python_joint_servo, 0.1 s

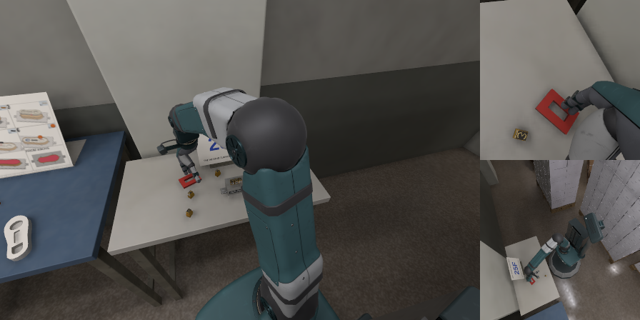R joints -8 14 105 51 0, 505 77 896, -45 -6 -89, 88 12 -46, 96, tips 15 -22 118, 21 109 123, 4 111 123. Torso joints 467. Base. Head -27 44. Camera 13 136 1423, 64 -33 -69, -45 -89 0
arm.servo_j([-0.138, 0.239, 1.837, 0.897, 0.000])
arm.gripper.move(0.096)
arm.move_thumb(0.015, -0.022, 0.118)
arm.move_index(0.021, 0.109, 0.123)
arm.move_middle(0.004, 0.111, 0.123)
torso.move(0.467)
base.move(0.000, 0.000, 0.000)
head.move(-0.471, 0.768)

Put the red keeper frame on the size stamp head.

arm.servo_j([-0.134, 0.201, 1.968, 0.533, -0.005])
arm.move_thumb(0.015, -0.018, 0.120)
arm.move_index(0.021, 0.097, 0.126)
arm.move_middle(0.004, 0.098, 0.125)
